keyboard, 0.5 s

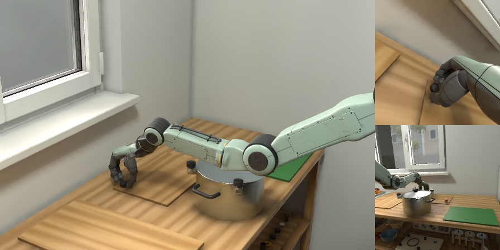R -196 845 1593, -7 99 7, -73 -10 67, 36, tips 20 28 148, 31 83 150, 8 84 150, -13 48 80. Base. Camera 1662, 1 37 93, 100 -2 0

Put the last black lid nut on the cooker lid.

> a1 f4 x12 thumb 0 5 0 index 0 -6 0 middle 0 -6 0
